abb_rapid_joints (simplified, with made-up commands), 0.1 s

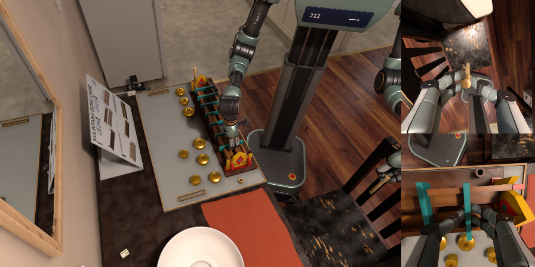R joints 1 14 89 21 -90 -30, 424 -299 851, 0 11 -99, 87 49 6, 7, tips 0 -13 146, 12 12 147, -12 11 147. L joints 24 3 82 3 -106 100, 543 259 967, 0 0 -100, 18 -98 0, 6, tips 0 12 145, 12 -12 146, -12 -11 146. Torso joints 875. Base. Camera 1152 -278 1800, -62 -14 -77, -21 98 0
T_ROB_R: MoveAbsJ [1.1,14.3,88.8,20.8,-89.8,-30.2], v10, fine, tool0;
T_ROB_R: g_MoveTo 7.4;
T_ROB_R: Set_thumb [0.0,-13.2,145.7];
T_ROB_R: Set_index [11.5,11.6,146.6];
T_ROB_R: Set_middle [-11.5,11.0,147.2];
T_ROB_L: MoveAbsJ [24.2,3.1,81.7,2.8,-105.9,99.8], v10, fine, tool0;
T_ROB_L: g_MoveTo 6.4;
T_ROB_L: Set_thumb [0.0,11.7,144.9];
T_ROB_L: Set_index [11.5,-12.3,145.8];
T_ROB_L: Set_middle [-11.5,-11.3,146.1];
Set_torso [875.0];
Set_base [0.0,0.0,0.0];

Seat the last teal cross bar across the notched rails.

T_ROB_R: g_MoveTo 0.0;
T_ROB_R: Set_thumb [0.0,1.8,138.7];
T_ROB_R: Set_index [11.5,-0.4,141.6];
T_ROB_R: Set_middle [-11.5,-1.0,141.2];
T_ROB_L: g_MoveTo 0.0;
T_ROB_L: Set_thumb [0.0,-1.2,139.0];
T_ROB_L: Set_index [11.5,-0.7,141.1];
T_ROB_L: Set_middle [-11.5,0.3,141.2];
Set_base [-0.1,-0.3,0.0];
